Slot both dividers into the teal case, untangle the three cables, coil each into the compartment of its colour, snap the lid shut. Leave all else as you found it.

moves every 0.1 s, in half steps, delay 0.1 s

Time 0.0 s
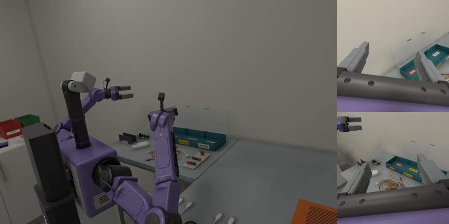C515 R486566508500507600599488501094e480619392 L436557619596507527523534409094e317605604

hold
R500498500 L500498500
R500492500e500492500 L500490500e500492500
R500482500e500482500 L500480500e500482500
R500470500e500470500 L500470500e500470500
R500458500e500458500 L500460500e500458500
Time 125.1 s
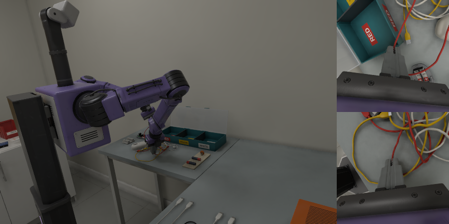C515 R463635549478589539587500549002e502531469 L468620609537593493408535483002e370537613

hold
hold
hold
L510508490
L523516481
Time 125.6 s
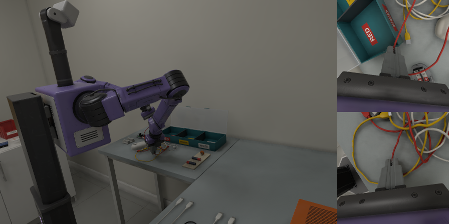C515 R463635549478589539587500549002e502531469 L468620609537593493408535483002e370537613

L532524472
L535526470500500500514
L525520477
hold
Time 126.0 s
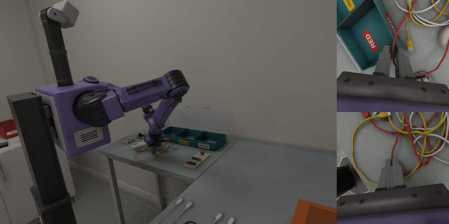C515 R463635549478589539587500549002e502531469 L472623606537593493408535483016e375538612

L505504494
L502498496500500500530
L503482490498500501500
L506468478495504504500
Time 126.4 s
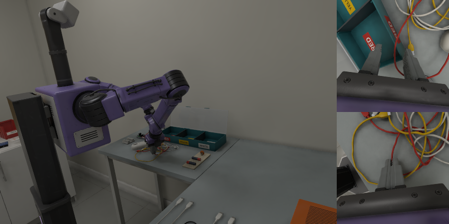C515 R463635549478589539587500549002e502531469 L474624604537593493408535483046e377539611

L505472449486516515500
L500488418474528529500
L495504395465538540500
L493514384461544545500
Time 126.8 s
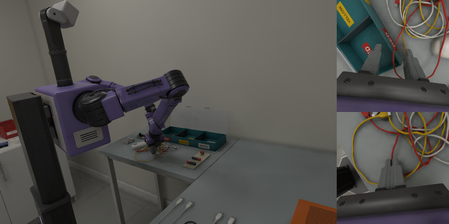C515 R463635549478589539587500549002e502531469 L474621597527595483404525488046e380537610

L492514390463542541500
L492510404469534535500
L495506435478522524500
L497502465487512512500
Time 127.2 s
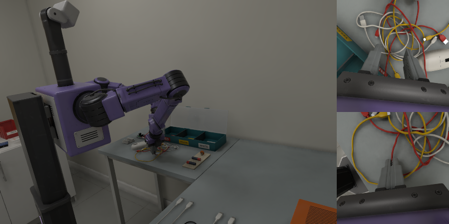C515 R463635549478589539587500549002e502531469 L473623580501593463400503506046e393541604

hold
hold
hold
hold
L505510521504504499472
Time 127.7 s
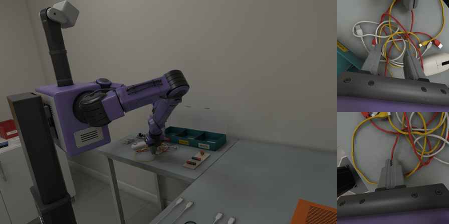C515 R463635549478589539587500549002e502531469 L472623578496591459400500510046e396542602

L512520543507506500500
L513534555507506500500
L512542551507506500500
L509550533
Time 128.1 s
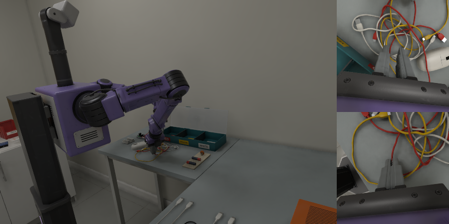C515 R463635549478589539587500549002e502531469 L474625582495592461401500512018e398544600

L505550516
L502538506
L498522501502500499482
hold
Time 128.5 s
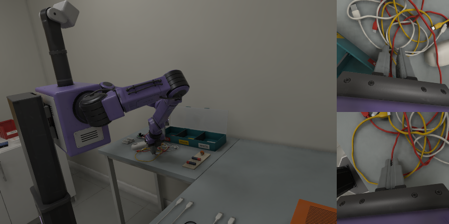C515 R463635549478589539587500549002e502531469 L475633586494593463401500514018e401549598

L500504500
hold
hold
hold
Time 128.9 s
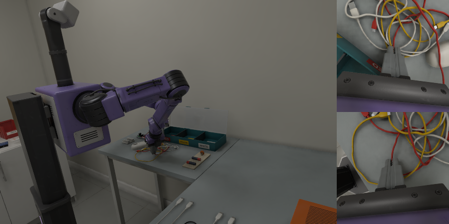C515 R463635549478589539587500549002e502531469 L475634586495593463401500514002e401549598

L494486512
L490472524
L485462538500496497500
L486462545504492492500
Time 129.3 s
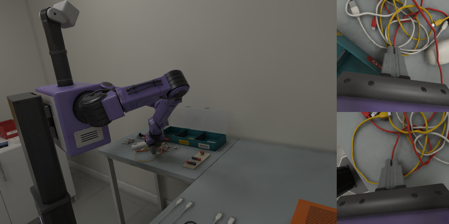C515 R463635549478589539587500549002e502531469 L474632588495593463401500514002e400548598

L487468547510484483500
L489474550518478474500
L491478549522474469500
L491480549524472465500e416466541
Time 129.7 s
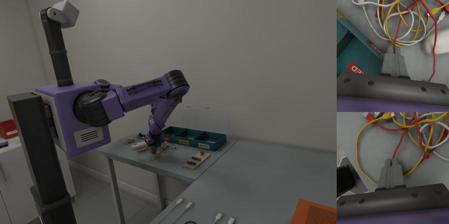C515 R463635550478589539587500549002e502531469 L472627596506595469401508506002e393544604

L492478550524470465500
L491480546523472466500
L494486532517480475500
L496490518
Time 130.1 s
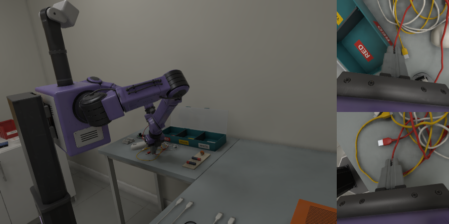C515 R463635549478589539587500549002e502531470 L471624603527595484404526493002e380539610

hold
hold
hold
hold
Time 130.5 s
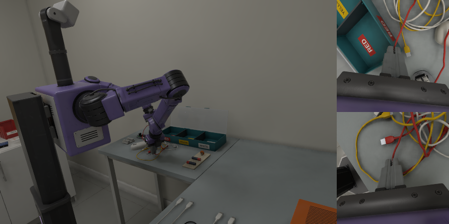C515 R463635549478589539587500549002e502531470 L471623605532594487405531491002e376538611

hold
hold
R499498498 L499498506
L500496510502498499500
R499496498 L498496514
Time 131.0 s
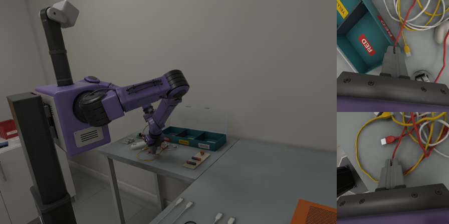C515 R463635549478589539587500549002e502531470 L470623605532594487405531491002e376538611

R499494498 L499494516
L497496517
R499494498 L497494517503498500500
L496496515
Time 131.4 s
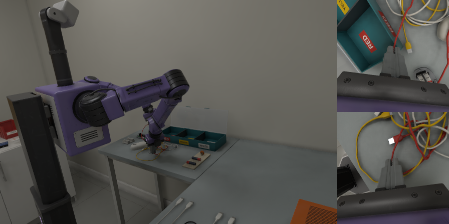C515 R463634549478589539587500549002e502531469 L470623608532594488406531490002e375538612

R499494498 L498494514
L498496514
R497494500 L498494514502500499500
L497496517
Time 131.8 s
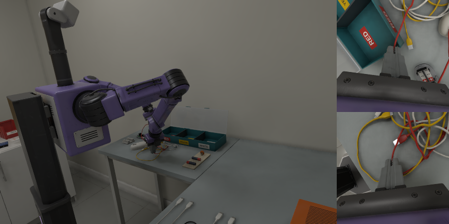C515 R463633549478589539587500549002e502530469 L470622610532594490406531490002e375537612

R497496500 L497494517
L497496517
L496496515503498500500
L496496515
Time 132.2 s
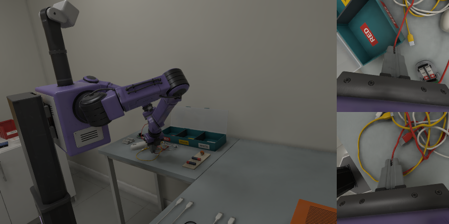C515 R462633549478589539587500549002e502530469 L470621612533594490406532490002e374537612

L497494517
L497494517
L499494516
L498494514502498499500
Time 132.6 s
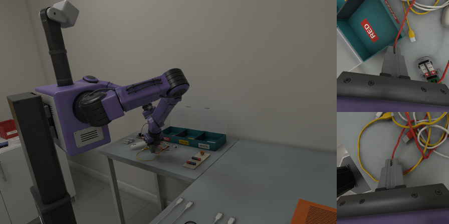C515 R462633549478589539587500549002e502530469 L469620615533594491406532489002e374537612

L498494514
L497494517
L497496517
L497494517503500500500
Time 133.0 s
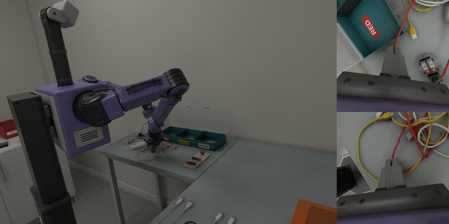C515 R462633549478589539587500549002e502530469 L469620617533594492406532489002e373537612

L497496517
L499494516
L499494516502498499500
L498494514502498499500
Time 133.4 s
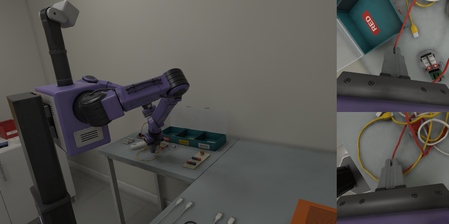C515 R462633549478589539587500549002e502530469 L468619620533594493406532489002e373537612

L496494515
L497494517
L497494517503498500500
L497494517
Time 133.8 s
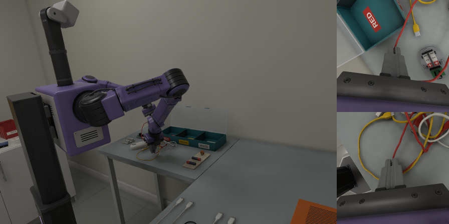C515 R462633549478589539587500549002e502530469 L468618622533594494406532489002e372537612

L497496517
L497496517
L497496517502500499500
L496494515
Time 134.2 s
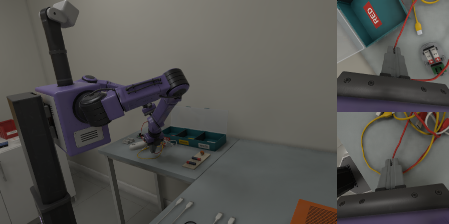C515 R462633549478589539587500549002e502530469 L468618625533594495406532488002e372536612

L496494515502498499500
L497494517
L497494517503498500500
L497494517
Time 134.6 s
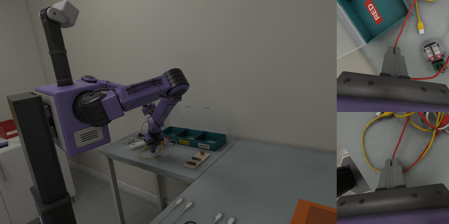C515 R462633549478589539587500549002e502530469 L467617627534594495406533488002e372536612

L497494517
L499496516
L498496514502498499500
L498496514
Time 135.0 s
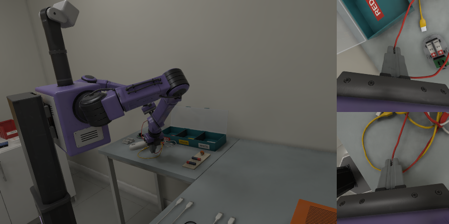C515 R462633549478589539587500549002e502530469 L467616629534594496406533488002e372536612

L497494517
L497494517503500500500
L497494517503500500500
L496494515
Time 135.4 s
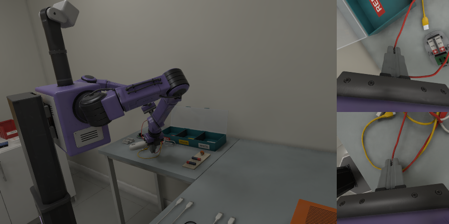C515 R462633549478589539587500549002e502530469 L467615632534594497407533488002e371536612

L496494515502498499500
L497494517502498499500
L497496517
L499496516
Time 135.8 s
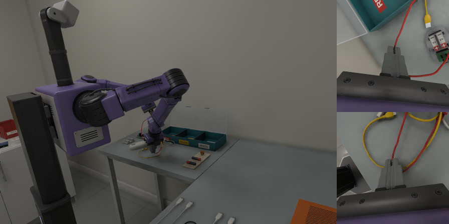C515 R462633549478589539587500549002e502530469 L466614634534594498407534487002e371536613

L498496514503500500500
L498494514
L498494514503498500500
hold
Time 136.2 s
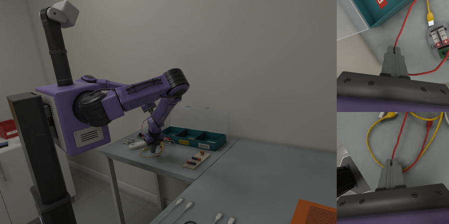C515 R462633549478589539587500549002e502530469 L466614637534594499407534487002e371536612

hold
hold
hold
hold
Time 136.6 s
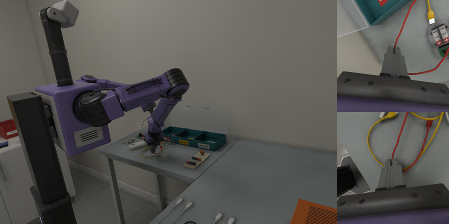C515 R462633549478589539587500549002e502530469 L466614638534594500407534487002e371536612

R504508495
R506516491
R509522489
R511522487500500500513
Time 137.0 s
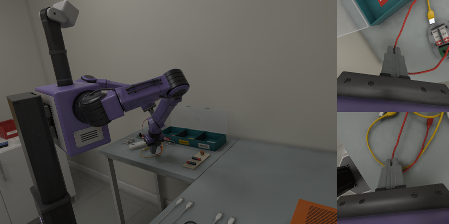C515 R463634548478589539587500549002e502530469 L466614638534594500407534487002e371536612

R507516490
R505510494
hold
R502498499
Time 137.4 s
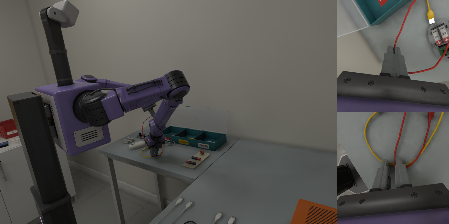C515 R464637547478589539587500549015e502532468 L466614638534594500407534487002e371536612

R502474499
R503450500500502500540
R504434512497514500540
R507434530494530499540
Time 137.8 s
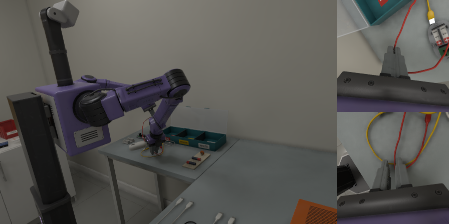C515 R464632547478589539587500549030e502530467 L466614638534594500407534487002e371536612

R508450559490552500511
R508470583486570501500
R510484599484584499500
R509490605487590499500
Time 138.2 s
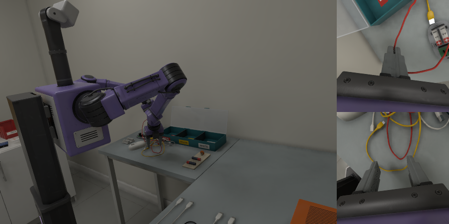C515 R466625556489592539597502523056e500525471 L466613637534594500407534487002e371536612

R509490607493594497500
R510490606498594497500
R510490602501590494500
R509492590504580495500
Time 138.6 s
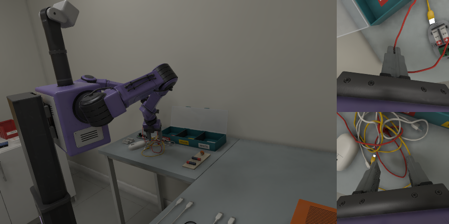C515 R468624572508593535597501474056e492525487 L466614638534594500407534487002e371536612

R504494564502558496500
hold
R501498514502514499500
hold
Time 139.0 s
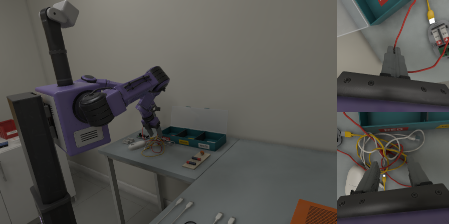C515 R468623582520593531585500447056e484528497 L466614638534594500407534487002e371536612

hold
hold
hold
R497500507498476497462
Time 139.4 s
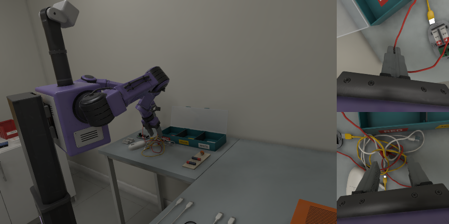C515 R468623582520593531584500446056e483528498 L466614638534594500407534487002e371536612

R495502511494450492500
R493502515492428489500
R490504517491418487500
R490504517491414487500
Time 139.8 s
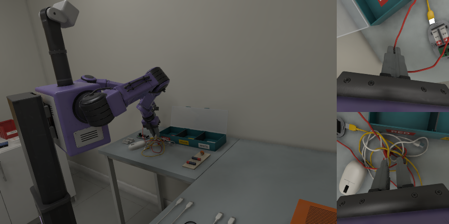C515 R468623584516593533595495469018e483529498 L466614638534594500407534487002e371536612

R490504517491414487500
R491504519492414486500
R491504519494412485500
R491504521497412485500
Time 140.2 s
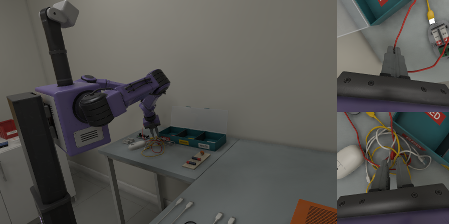C515 R466624586507594533598488514018e484531498 L466614638534594500407534487002e371536612

R489506523499410486500
R486506522502410486500
R488506521504412485500
R490506520504412485500
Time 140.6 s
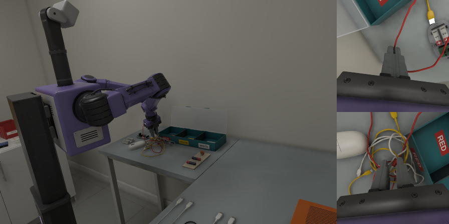C515 R464625590498594534580481557018e484535498 L466614638534594500407534487002e371536612

R490508517505416486500
R490518517505432489500
R491530519503454493500
R492542520
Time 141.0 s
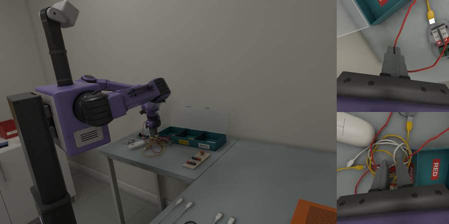C515 R463627593490594534548475584018e484540499 L466614638534594500407534487002e371536612

R492546520
R495536514
R496520508502500499482
hold
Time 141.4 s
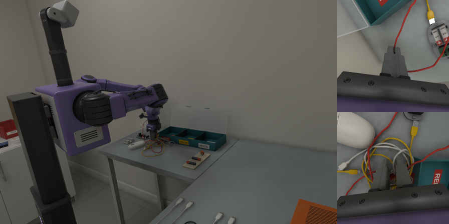C515 R462633596489594533542475587018e480546502 L466614638534594500407534487002e371536612

R500502500
R500500500500500500500
hold
hold
